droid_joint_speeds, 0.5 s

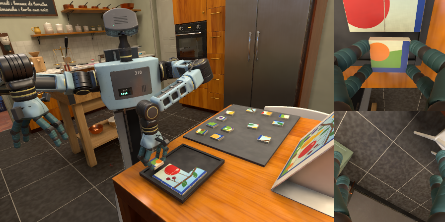R joints 125 69 -109 98 -75 102 144, 451 -362 260, 0 0 -100, 43 91 0, 112, tips 19 -66 131, 19 66 131, -19 66 131, -19 -66 131. L joints 96 10 -108 89 -83 73 10, 443 -18 60, 0 0 -100, 41 -91 0, 45, tips 19 31 131, 19 -30 131, -19 -31 131, -19 30 131. Torso joints 638. Base. Camera 1089 -172 526, -88 31 -36, 36 93 -9

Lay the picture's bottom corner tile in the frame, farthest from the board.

[0.00, 0.00, 0.00, 0.00, 0.00, 0.00, 0.00, 0.00, 0.000, 0.000, 0.000, 0.000, 0.000, 0.000, 0.000, 0.000, 0.000, 0.000, 0.000, 0.000, -0.07, -0.02, -0.05, -0.04, -0.05, -0.06, 0.01, 0.73, 0.000, 0.000, 0.000, 0.000, 0.000, 0.000, 0.000, 0.000, 0.000, 0.000, 0.000, 0.000, 0.000, 0.000, 0.000, 0.000]
